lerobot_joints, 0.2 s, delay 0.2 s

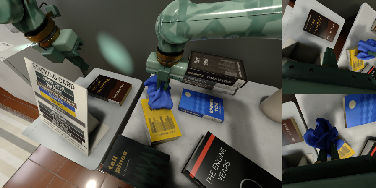R joints 126 15 -105 97 135 -94 119, 509 -22 879, 1 0 -100, -22 -97 0, 11. L joints 132 67 -99 124 124 -91 84, 506 250 944, 29 -20 -93, -4 -98 20, 0. Torso joints 167. Base. Head 9 52. Camera 223 12 1191, 61 9 -78, 15 -99 0
{"right_j1.pos": 126.5, "right_j2.pos": 14.6, "right_j3.pos": -105.3, "right_j4.pos": 97.0, "right_j5.pos": 135.0, "right_j6.pos": -93.5, "right_j7.pos": 119.0, "right_grip.pos": 10, "left_j1.pos": 131.7, "left_j2.pos": 66.5, "left_j3.pos": -99.1, "left_j4.pos": 123.6, "left_j5.pos": 124.4, "left_j6.pos": -91.1, "left_j7.pos": 83.8, "left_grip.pos": 0, "t1.pos": 167.5, "forward.pos": 0.0, "left.pos": 0.0, "turn_left.pos": 0.0, "pan.pos": 8.6, "tilt.pos": 51.6}

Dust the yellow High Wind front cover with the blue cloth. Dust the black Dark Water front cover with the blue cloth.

{"right_j1.pos": 121.4, "right_j2.pos": 14.4, "right_j3.pos": -107.3, "right_j4.pos": 98.1, "right_j5.pos": 127.8, "right_j6.pos": -89.2, "right_j7.pos": 119.1, "right_grip.pos": 6, "left_j1.pos": 131.8, "left_j2.pos": 66.4, "left_j3.pos": -99.1, "left_j4.pos": 123.7, "left_j5.pos": 124.4, "left_j6.pos": -91.2, "left_j7.pos": 84.1, "left_grip.pos": 0, "t1.pos": 167.5, "forward.pos": 0.1, "left.pos": 0.1, "turn_left.pos": 0.0, "pan.pos": 8.6, "tilt.pos": 51.6}
